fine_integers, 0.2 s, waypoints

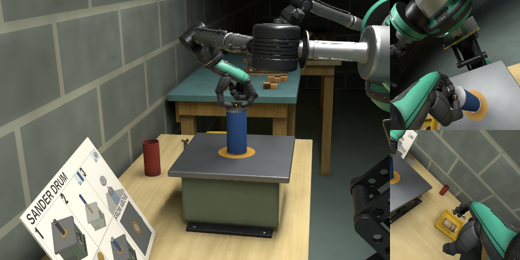R 408 -337 339, 0 -1 -100, 98 18 -1, 76, tips 15 1 125, 24 92 126, 6 92 125, -10 40 66, -22 39 59. L 454 4 286, 0 1 -100, 94 35 1, 12, tips 17 -28 106, 17 -65 108, 6 -44 74, -10 -40 65, -22 -40 58. Base. Camera 237 1272 633, 24 -92 -30, -97 -24 -4
40766,-33657,33935,20160,24085,-131,7574,1471,140,12459,2400,9186,12565,614,9244,12510,-968,4040,6560,-2159,3880,5921,45407,407,28576,-17877,-25749,-201,1154,1720,-2804,10626,1746,-6534,10777,643,-4383,7354,-966,-4050,6460,-2173,-3986,5780,0,0,0

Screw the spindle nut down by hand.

40734,-33587,33947,20148,24064,-177,7583,1481,81,12453,2397,9201,12563,611,9259,12511,-978,4059,6480,-2103,3877,5844,45491,511,28627,-10714,-29476,-50,1186,1696,-2743,10643,1737,-6551,10809,641,-4394,7380,-967,-4044,6542,-2144,-3976,5830,-4,6,-1
